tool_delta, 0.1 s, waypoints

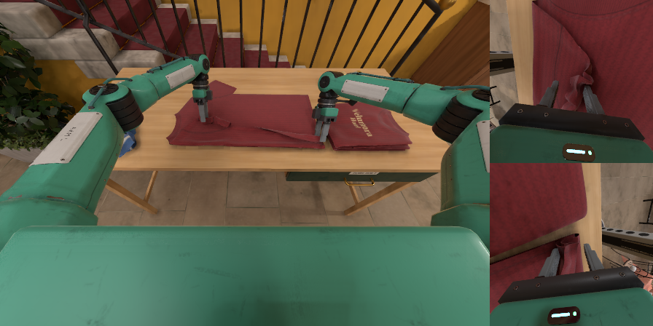R 318 526 465, -1 84 -54, 0 -54 -84, 50. L -186 522 580, 0 89 -46, 1 46 89, 50. Base. Head 0 57. Camera 1384, 0 84 54, 100 0 0

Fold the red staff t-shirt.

R500493483501500500499 L500509484499500500499 B499500500 E501495
